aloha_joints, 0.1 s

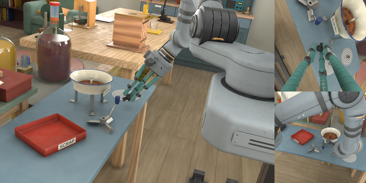R joints 39 31 59 112 63 42 -89, 447 -343 56, 52 24 -82, 73 38 57, 28. Torso joints 681. Camera 168 738 550, 21 -90 -39, -95 -28 12
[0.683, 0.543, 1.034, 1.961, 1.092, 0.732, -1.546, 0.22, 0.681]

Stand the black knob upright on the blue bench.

[0.600, 0.576, 0.980, 1.997, 1.136, 0.598, -1.613, 0.00, 0.681]
